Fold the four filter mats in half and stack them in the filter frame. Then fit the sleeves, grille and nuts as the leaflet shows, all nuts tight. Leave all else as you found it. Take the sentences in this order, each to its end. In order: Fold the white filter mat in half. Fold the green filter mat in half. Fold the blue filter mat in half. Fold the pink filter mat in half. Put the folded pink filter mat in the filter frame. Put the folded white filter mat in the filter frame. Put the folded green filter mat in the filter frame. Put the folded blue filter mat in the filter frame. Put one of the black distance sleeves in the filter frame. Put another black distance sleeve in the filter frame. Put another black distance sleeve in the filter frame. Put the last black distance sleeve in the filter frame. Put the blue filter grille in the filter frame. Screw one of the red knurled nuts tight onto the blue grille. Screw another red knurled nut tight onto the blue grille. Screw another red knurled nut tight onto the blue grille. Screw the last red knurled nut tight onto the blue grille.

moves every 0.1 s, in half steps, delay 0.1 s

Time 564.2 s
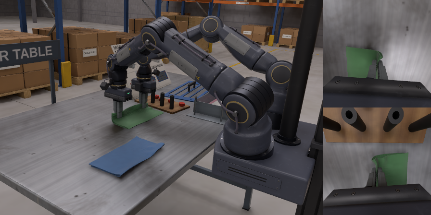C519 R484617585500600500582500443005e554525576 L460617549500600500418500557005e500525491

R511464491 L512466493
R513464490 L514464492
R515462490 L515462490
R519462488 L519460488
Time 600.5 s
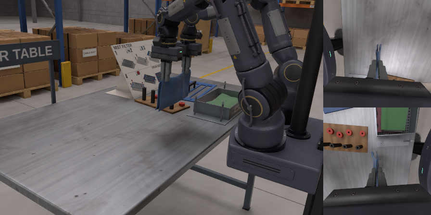C519 R531572572500600500586500449005e603490580 L509572536500600500414500551006e539487465

B499427500
B500429500
B500430500
B499435500
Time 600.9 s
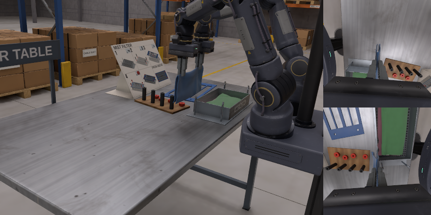C519 R547572598500600500586500449005e620490606 L526572561500600499414500551006e556487492

B499438500
B499443500
B500447500
B500454500
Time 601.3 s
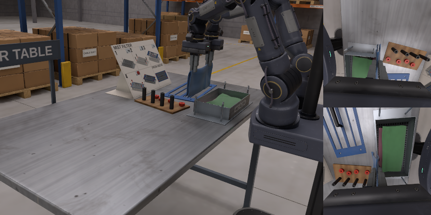C519 R561572619500600500586500449005e634490628 L540572583499600499414500551006e570487514

B500459500
B499465500
B499471500
B500479500
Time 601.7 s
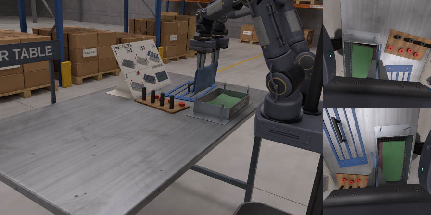C519 R570572633500600500586500449005e644490643 L548572597500600499414500551006e580487529

B500486500
hold
hold
hold
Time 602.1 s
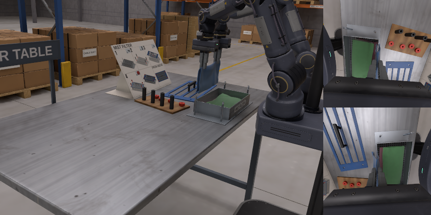C519 R573572637500600500586500449005e647490648 L551572601499600499414500551006e584487534

hold
hold
hold
hold
